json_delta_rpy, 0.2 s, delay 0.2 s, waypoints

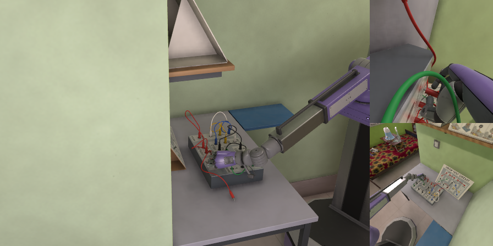R 812 -234 888, -13 -90 -42, 98 -17 7, 4, tips 18 31 104, 18 64 105, 6 36 86, -9 31 78, -18 32 70. Base. Camera 1866 964 1928, -53 -71 -47, -80 60 0

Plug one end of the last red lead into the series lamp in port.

{"arm": {"position": {"x": 0.0, "y": 0.0, "z": -0.2}, "rotation": {"roll": 0.5, "pitch": 0.0, "yaw": -0.1}, "grip": 0.00, "thumb": {"thumb_x": 0.0, "thumb_y": 1.2, "thumb_z": 0.2}, "index": {"index_x": 1.0, "index_y": -6.8, "index_z": -0.6}, "middle": {"middle_x": -0.2, "middle_y": -0.6, "middle_z": -0.6}, "ring": {"ring_x": -0.2, "ring_y": -0.7, "ring_z": -0.8}, "little": {"little_x": 0.1, "little_y": 0.2, "little_z": 1.0}}, "base": {"forward": 0.1, "left": 0.2, "turn_left": 0.0}}
